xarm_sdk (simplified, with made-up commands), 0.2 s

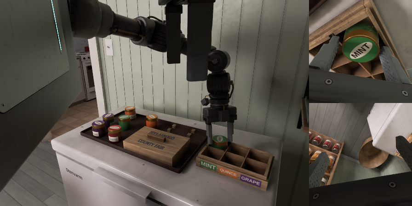R 316 -17 418, 0 0 -100, 0 100 0, 110. L 551 343 68, 1 -21 -98, 100 4 0, 67. Camera 250 -279 459, 9 93 -34, 99 -11 -4
right.set_servo_cartesian([316.5, -16.5, 418.0, 180.0, 0.0, 179.9])
right.set_gripper_position(850)
left.set_servo_cartesian([550.8, 342.7, 67.8, -179.9, 12.0, 92.6])
left.set_gripper_position(521)

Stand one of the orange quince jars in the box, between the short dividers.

right.set_servo_cartesian([316.5, -16.5, 418.0, 180.0, 0.0, 179.8])
left.set_servo_cartesian([550.2, 342.2, 81.5, -179.9, 12.1, 92.6])
